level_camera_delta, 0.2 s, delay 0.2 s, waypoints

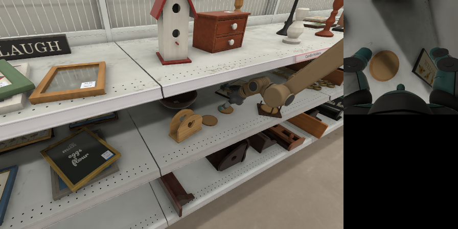R 307 490 825, -34 70 63, 60 -36 72, 121, tips 0 -71 120, 62 36 120, -62 36 120. Camera 1169, 0 58 81, 100 0 0

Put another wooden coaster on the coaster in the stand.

R500515505500500500494t500503501i496498501m503498501
